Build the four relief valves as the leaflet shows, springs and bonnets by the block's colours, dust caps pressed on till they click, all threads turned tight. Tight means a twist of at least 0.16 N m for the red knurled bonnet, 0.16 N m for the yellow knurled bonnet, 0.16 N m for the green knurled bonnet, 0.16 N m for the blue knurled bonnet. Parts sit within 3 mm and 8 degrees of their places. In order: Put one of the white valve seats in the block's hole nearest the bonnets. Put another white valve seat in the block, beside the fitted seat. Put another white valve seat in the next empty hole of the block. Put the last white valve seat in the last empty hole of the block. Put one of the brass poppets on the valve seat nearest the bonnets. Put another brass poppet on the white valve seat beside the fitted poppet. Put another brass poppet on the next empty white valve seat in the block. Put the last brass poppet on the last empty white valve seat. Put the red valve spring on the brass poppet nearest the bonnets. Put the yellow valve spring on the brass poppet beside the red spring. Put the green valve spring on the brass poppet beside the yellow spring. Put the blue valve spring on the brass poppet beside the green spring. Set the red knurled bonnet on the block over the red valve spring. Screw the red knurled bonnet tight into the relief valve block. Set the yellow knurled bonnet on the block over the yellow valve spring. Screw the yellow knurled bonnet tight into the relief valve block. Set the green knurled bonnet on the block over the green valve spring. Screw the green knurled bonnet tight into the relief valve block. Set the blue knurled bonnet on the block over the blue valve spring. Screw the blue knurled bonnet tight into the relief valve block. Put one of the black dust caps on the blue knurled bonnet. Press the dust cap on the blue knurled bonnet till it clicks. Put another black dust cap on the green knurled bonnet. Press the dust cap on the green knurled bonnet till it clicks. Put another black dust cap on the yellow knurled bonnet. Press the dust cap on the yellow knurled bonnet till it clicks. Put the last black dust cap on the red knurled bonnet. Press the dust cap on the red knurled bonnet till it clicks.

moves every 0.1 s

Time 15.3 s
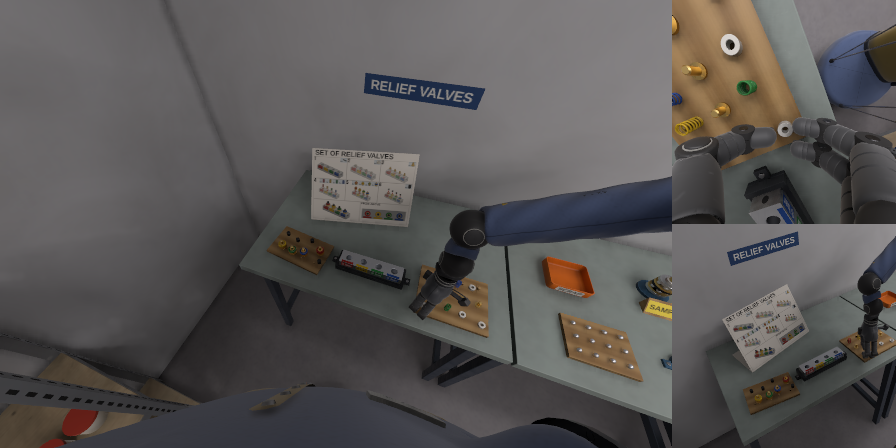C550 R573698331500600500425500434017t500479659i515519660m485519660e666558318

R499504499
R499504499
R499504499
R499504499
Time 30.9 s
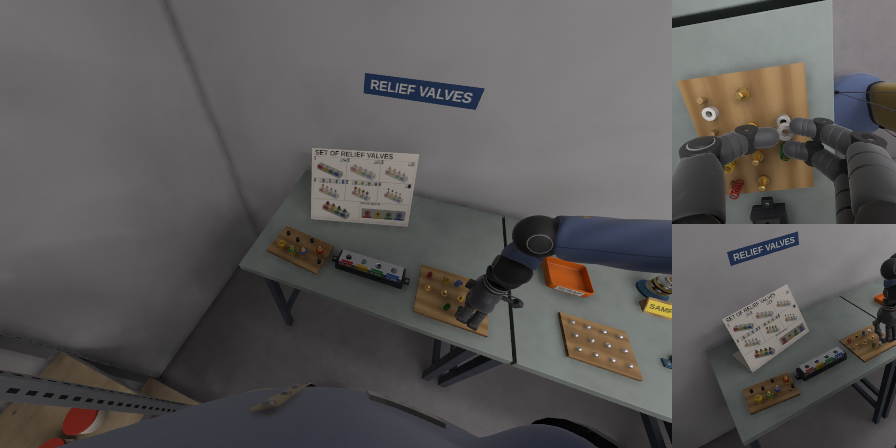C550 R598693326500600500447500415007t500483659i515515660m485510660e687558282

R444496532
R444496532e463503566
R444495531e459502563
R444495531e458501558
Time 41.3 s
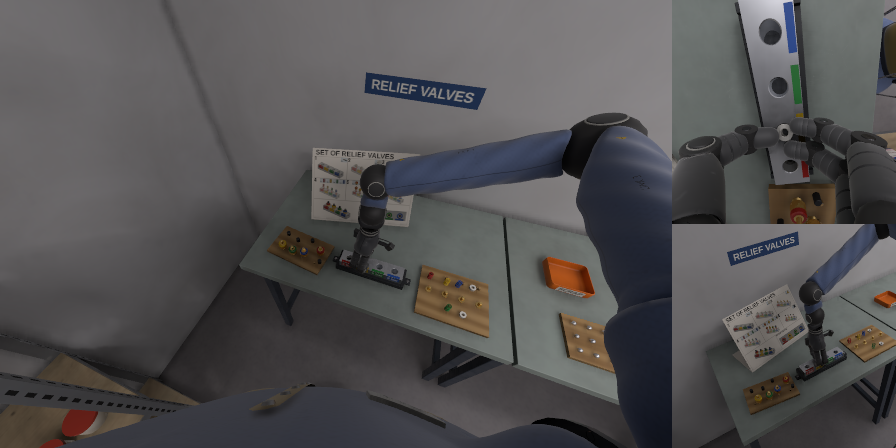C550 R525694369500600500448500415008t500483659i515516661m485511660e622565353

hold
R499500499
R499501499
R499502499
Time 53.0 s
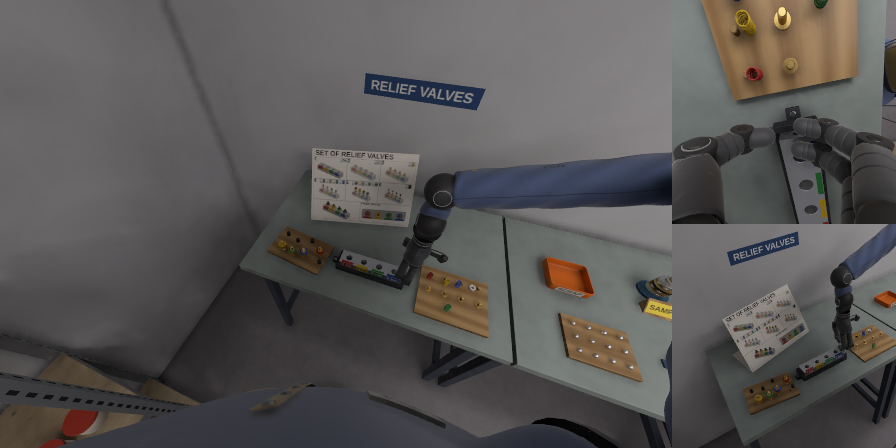C550 R566693359500600500442500419019t500478658i515520660m485519660e658562326

R561501485500505500500e545495447
R562501485500505499500e540496447
R561502486500506499500e538495446
R560501486500505500500
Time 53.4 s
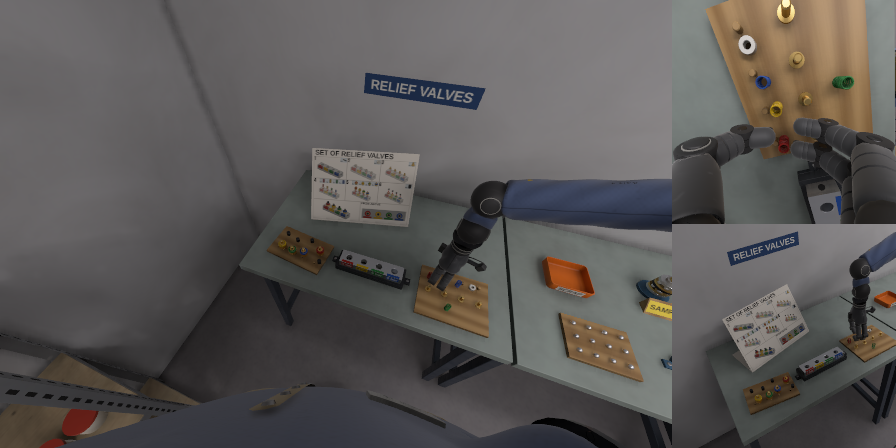C550 R592694353500600500436500424019t500478658i515520660m485519660e676559304

R554500487500504500500
R545500489500503499500
R533500492500503499500
R523500495
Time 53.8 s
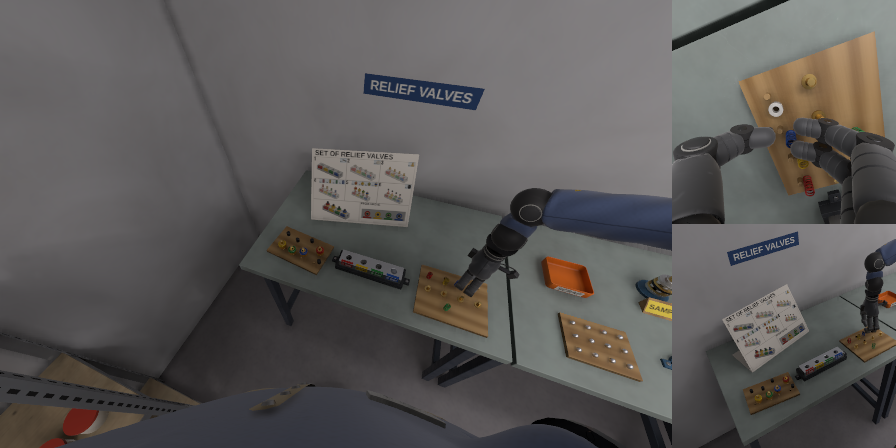C550 R612695349500600500432500427019t500478658i515520660m485519660e685559286

R514500496e506497487
R508499497
R503498498
hold
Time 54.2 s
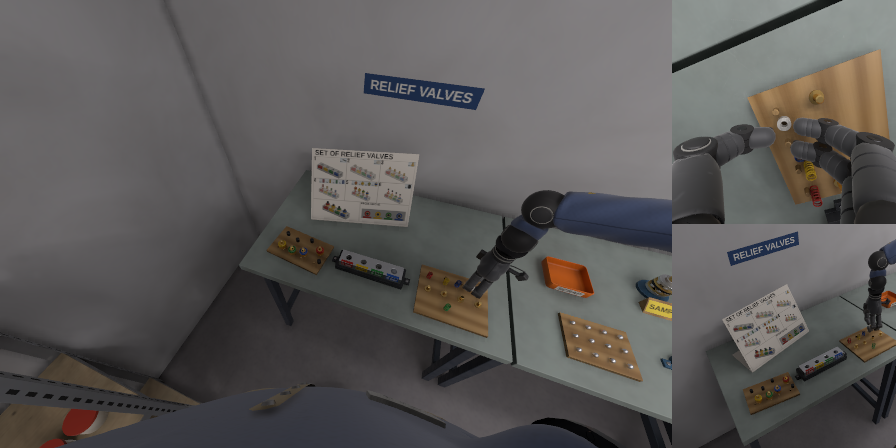C550 R617695348500600500431500427019t500478658i515520660m485519660e687557282

hold
hold
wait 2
R500503500t500502500m500499500
R500509500t500503499i500498499m500498499
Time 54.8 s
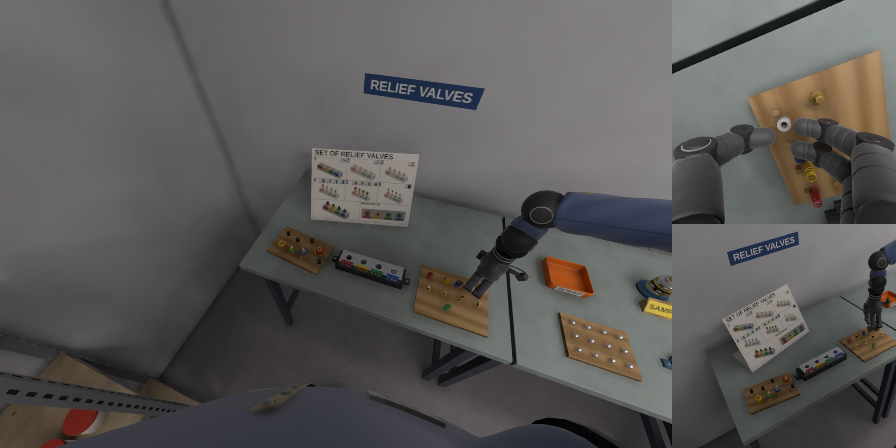C550 R617696348500600500431500427018t500479658i515520660m485519660e687558283

R500513500t500501500i500499500m500499500
R499513500m500501500
R499510499500501500500i500500501m500501501
R499505499
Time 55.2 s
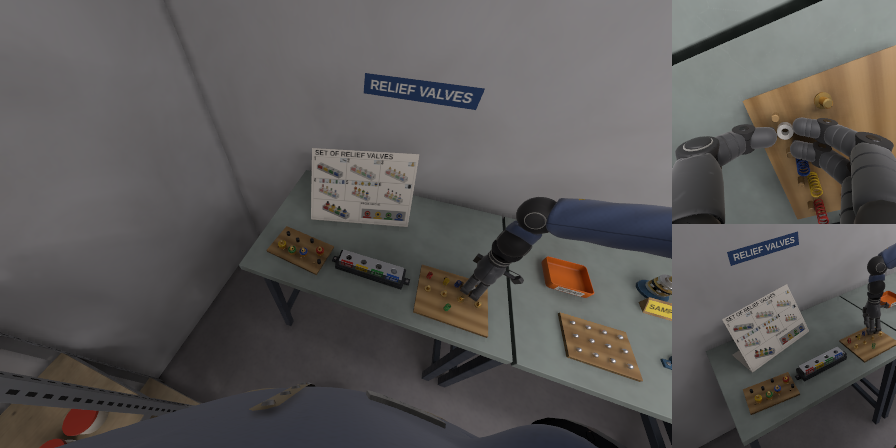C550 R617702348500600500431500428017t500480658i515519660m485519660e686560284

R499501499
hold
hold
Rt500504500i500496500m500495500
Rt500505500i500495500
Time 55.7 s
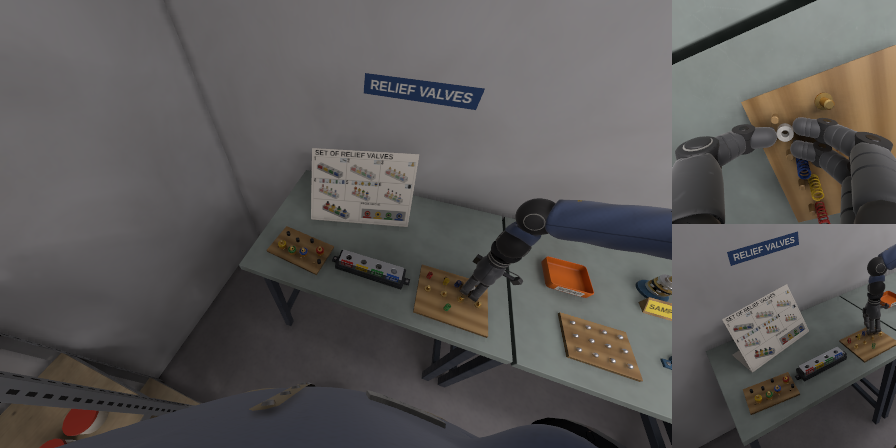C550 R618702348500600500431500428016t500480658i515519660m485518660e686561284

Ri500495500m500495500
Rt500504500i500495500m500495500
Rt500498500i500499500m500494500
R499499499i500500499m500494499
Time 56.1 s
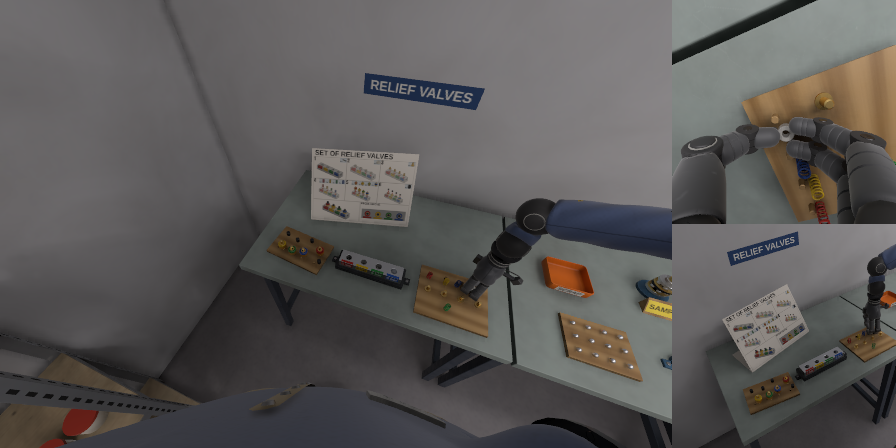C550 R618702348500600500431500428008t500483659i515515661m485513661e686561284

Rm500493499
Rt500503499i500498499m500500499
R499497499m500501499
R499491499
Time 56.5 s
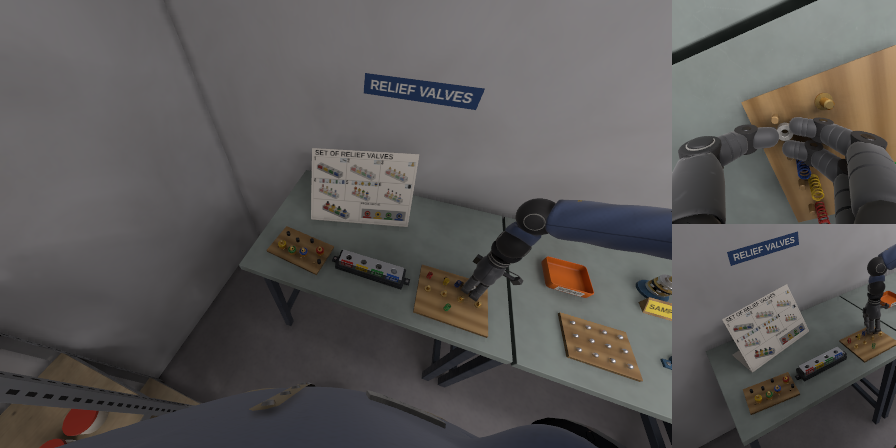C550 R618702348500600500431500428007t500483659i515515661m485510660e686561284

R496482500i500497499
R486472502500499500500
R473468504500498500500i500496498e494487515
R457476507500497500500
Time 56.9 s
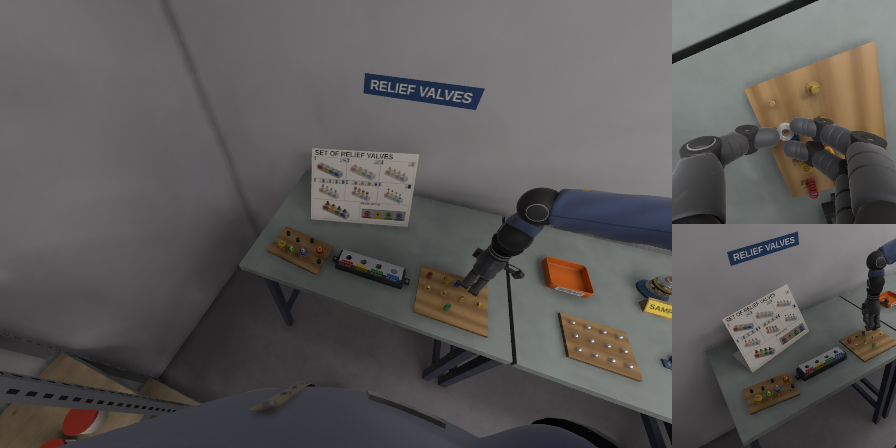C550 R612692349500600500432500427007t500483659i515516661m485510660e685557286

R445487510499496499500
R440496511499494499500
R438501511500494500500e469507551
R439502510500494501500e466507549
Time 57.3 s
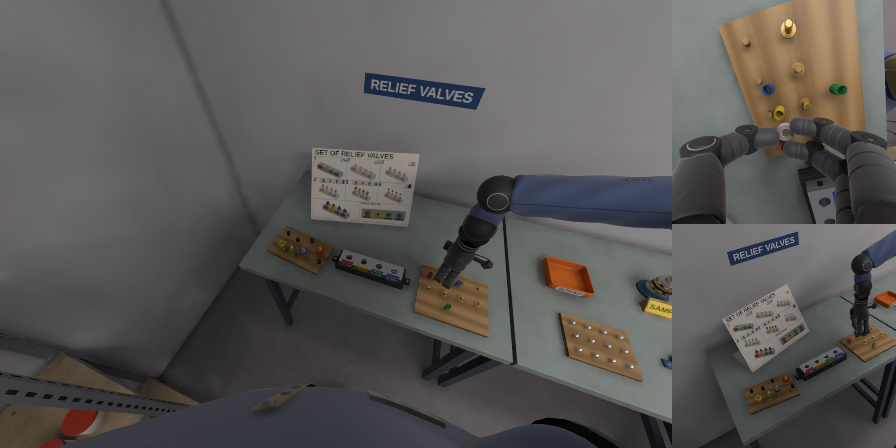C550 R588690353501600500437500422007t500483659i515516661m485510660e674558307

R440501510500493501500e463506548
R443501509500494500500e464507544
R445501509500495500500e463507541
R454502507500496500500e467507533
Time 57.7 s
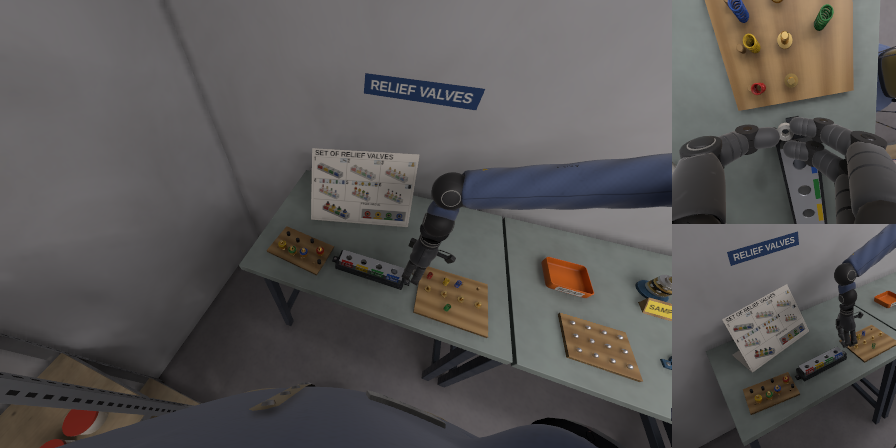C550 R564691358501600500445500417007t500483659i515516661m485510660e657560328

R463501506500497500500
R474500504
R482499502501499501500
R489499500
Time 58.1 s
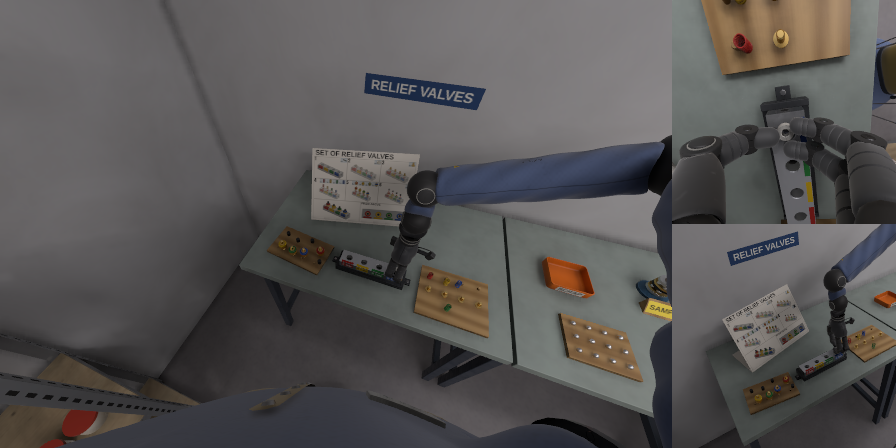C550 R553692360501600500447500415007t500483659i515516661m485510660e648562336

R493499500
hold
hold
hold
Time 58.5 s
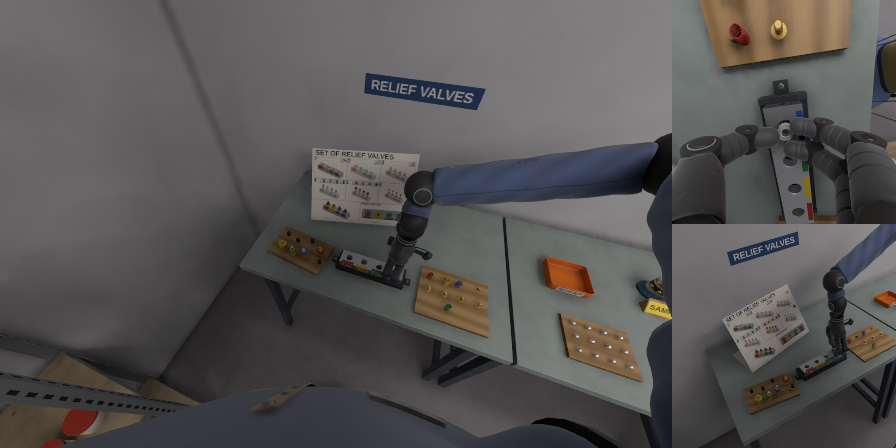C550 R551692360500600500447500415007t500483659i515516661m485510660e647563337

hold
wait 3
R499500499
R498501499
R498503499
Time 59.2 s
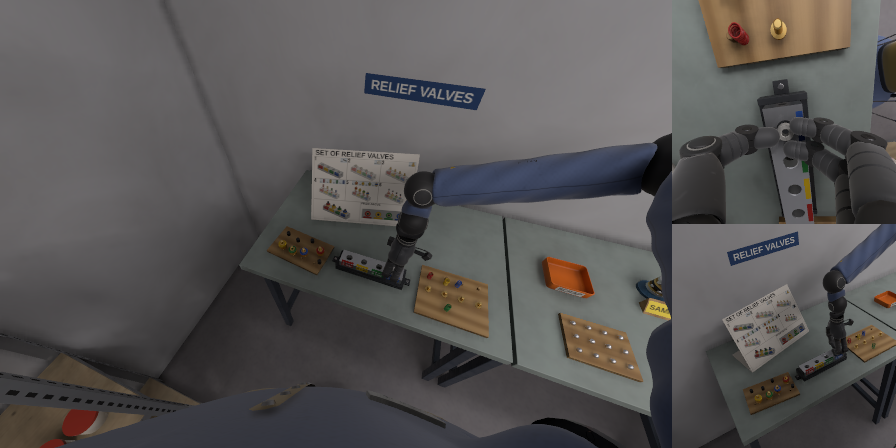C550 R551693360500600500447500415007t500483659i515516661m485510660e646563337

R499503499
R499503499
R499503499
R499503499
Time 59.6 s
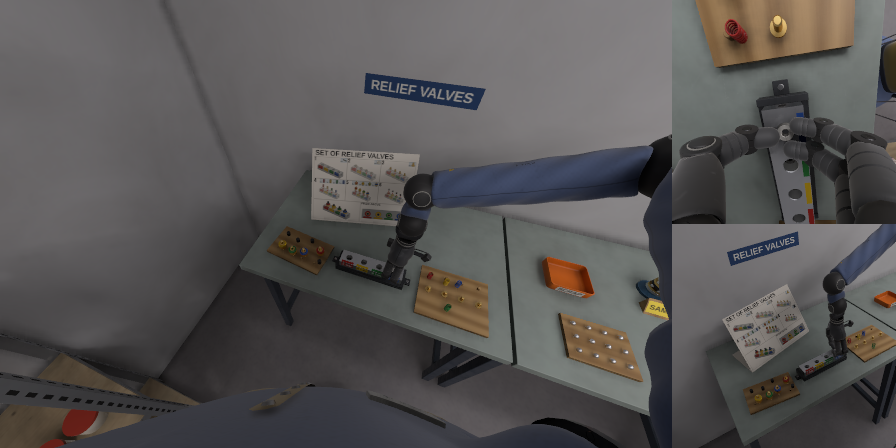C550 R551695360500600500447500415007t500483659i515516661m485510660e646564337

R499503499
R498502499
R499499499
hold
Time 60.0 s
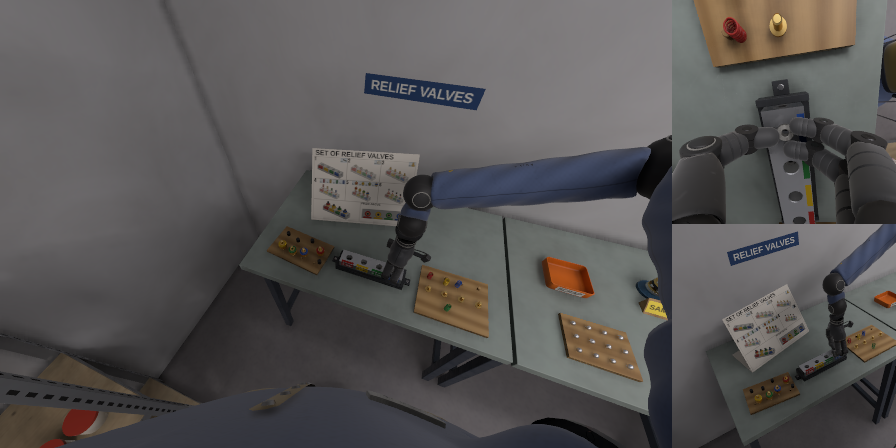C550 R551695360500600500447500415007t500483659i515515661m485510660e646565337

hold
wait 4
R498498499
R498497499
hold
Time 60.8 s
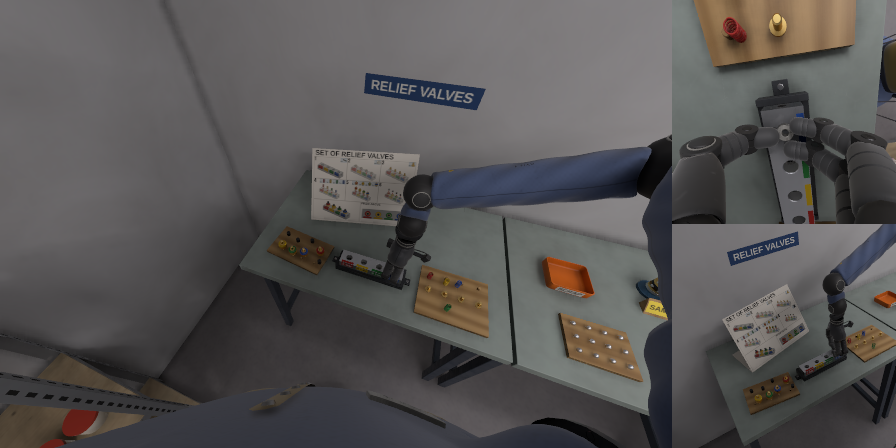C550 R551695360500600500447500415007t500483659i515515661m485510660e646565337

R497498499
hold
hold
hold
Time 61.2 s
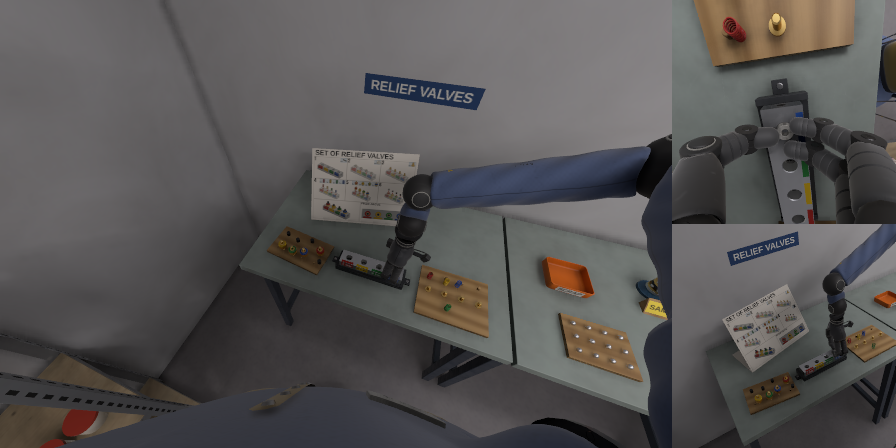C550 R550695360500600500447500415007t500483659i515515661m485510660e646565337

hold
R499500500
R499501500
R498501499
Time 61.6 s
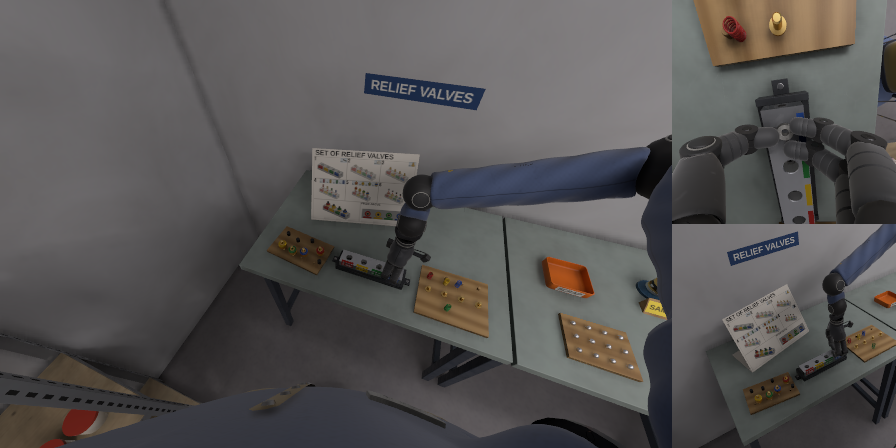C550 R550695360500600500447500415007t500483659i515515660m485510660e646565337

R498501499
R499499499
hold
hold
